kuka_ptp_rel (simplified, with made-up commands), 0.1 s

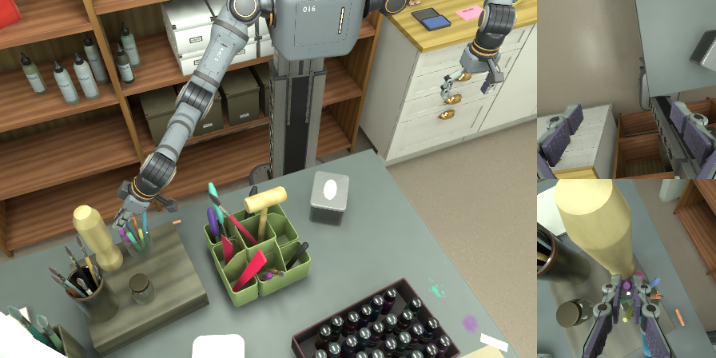R joints 40 36 65 -7 -98 78, 543 -621 261, -3 -58 -81, -98 17 -9, 12. L joints -2 134 119 129 -69 22, 403 337 411, 0 0 -100, 0 -100 0, 106. Torso joints 791. Camera 1224 -353 1240, -60 11 -79, 18 98 0

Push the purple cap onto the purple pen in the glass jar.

R: PTP_REL {A1 2.37, A2 -0.12, A3 -2.86, A4 0.85, A5 -0.74, A6 -1.78}
R: GRIP(0.5)
L: PTP_REL {A1 -0.10, A2 0.09, A3 -0.05, A4 0.07, A5 0.08, A6 -0.06}
